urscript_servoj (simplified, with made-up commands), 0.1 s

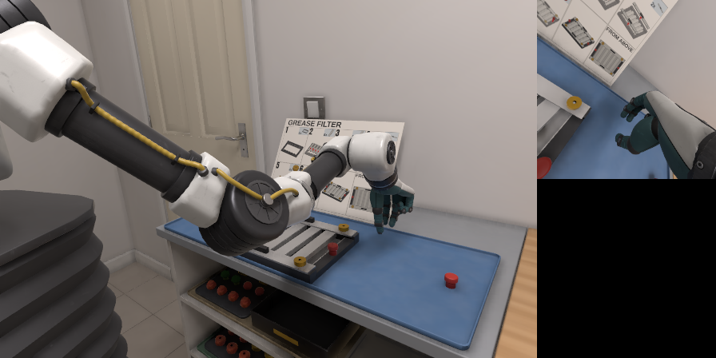R joints 25 37 69 29 -60 7, 531 -546 927, 0 0 -100, 95 -33 0, 30, tips 15 24 125, 24 69 125, 7 69 126, -10 40 66, -21 39 59. Torso joints 441. Base. Camera -228 -583 1284, 88 37 -30, 36 -93 -7
servoj([0.4285, 0.6440, 1.2066, 0.5010, -1.0539, 0.1304])
rq_move(175)
set_thumb([0.015, 0.024, 0.125])
set_index([0.024, 0.069, 0.125])
set_middle([0.007, 0.069, 0.126])
set_ring([-0.010, 0.040, 0.066])
set_little([-0.021, 0.039, 0.059])
set_torso([0.441])
set_base([0.000, 0.000, 0.0000])

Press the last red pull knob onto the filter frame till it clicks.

servoj([0.4164, 0.6543, 1.2038, 0.4921, -1.0454, 0.1665])
set_thumb([0.016, 0.024, 0.125])
set_index([0.023, 0.069, 0.125])
set_ring([-0.010, 0.041, 0.065])
set_little([-0.021, 0.040, 0.059])
